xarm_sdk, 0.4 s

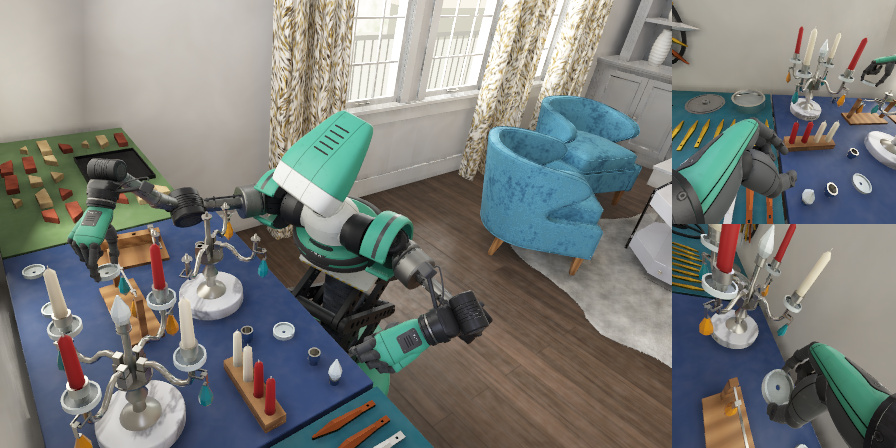R 729 -199 210, 1 10 -99, 90 42 5, 33, tips 15 14 124, 16 78 125, 7 45 63, -10 42 56, -22 41 51. L 552 370 202, -13 -68 -72, -98 19 0, 14, tips 15 -26 124, 16 -68 126, 6 -43 74, -10 -40 66, -21 -39 59. Base. Camera 1167 648 891, -73 -44 -52, -56 82 9
right.set_servo_cartesian([729.1, -199.4, 209.9, 176.9, -4.9, 115.3])
right.set_gripper_position(291)
right.move_thumb(15.4, 13.7, 124.3)
right.move_index(15.5, 78.0, 125.3)
right.move_middle(6.6, 45.0, 63.0)
right.move_ring(-9.7, 42.4, 56.2)
right.move_little(-21.9, 41.5, 50.8)
left.set_servo_cartesian([551.7, 369.8, 201.9, -179.8, -43.9, -101.2])
left.set_gripper_position(127)
left.move_thumb(14.8, -26.2, 124.1)
left.move_index(15.6, -67.7, 125.7)
left.move_middle(6.5, -43.4, 73.9)
left.move_ring(-9.9, -40.2, 66.1)
left.move_little(-21.5, -39.1, 59.3)
base.move(0.0, 0.0, 0.0)

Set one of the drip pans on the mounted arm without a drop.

right.set_servo_cartesian([664.2, -140.5, 269.5, 178.9, -2.8, 124.6])
right.set_gripper_position(154)
right.move_thumb(16.3, 32.1, 121.4)
right.move_index(17.1, 60.0, 122.3)
right.move_middle(6.6, 44.7, 63.4)
right.move_ring(-9.9, 42.2, 56.1)
right.move_little(-21.5, 41.5, 50.7)
left.set_servo_cartesian([551.6, 369.8, 202.0, -179.8, -43.9, -101.2])
left.set_gripper_position(132)
left.move_thumb(15.0, -25.9, 124.2)
left.move_index(15.5, -67.5, 125.6)
left.move_middle(5.7, -43.6, 73.8)
left.move_ring(-9.9, -40.2, 66.2)
left.move_little(-21.3, -39.1, 59.3)
base.move(0.1, 0.0, 0.0)
